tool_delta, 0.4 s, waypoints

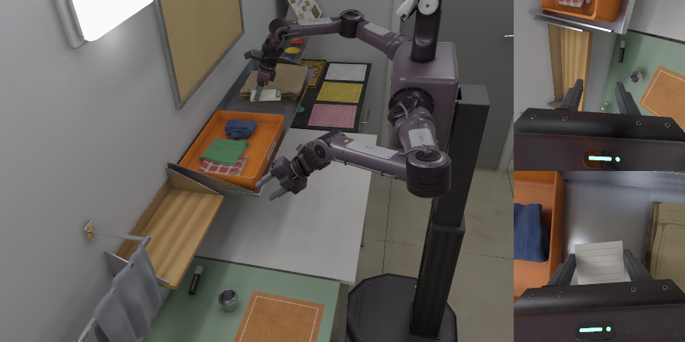R -71 870 1720, -38 93 3, 8 0 100, 74. L -45 882 1088, -75 65 13, 64 76 -11, 50. Base. Camera 1324, -5 59 80, 100 8 0

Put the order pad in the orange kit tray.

R497413487520500450494 L500500500 B500500500
